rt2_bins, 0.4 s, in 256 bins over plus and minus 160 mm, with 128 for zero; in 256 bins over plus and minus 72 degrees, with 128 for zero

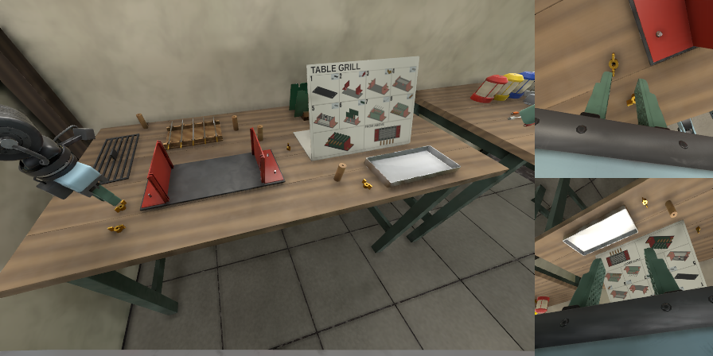R 439 -384 313, 47 1 -88, -1 100 1, 50. L 483 393 70, 14 -5 -99, -35 -93 0, 30. Base. Head 0 47. Camera 215 0 425, 69 0 -73, 0 -100 0

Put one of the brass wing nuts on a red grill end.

0 128 128 128 128 128 128 140 132 140 124 128 127 141 186 128 128 128 128 128
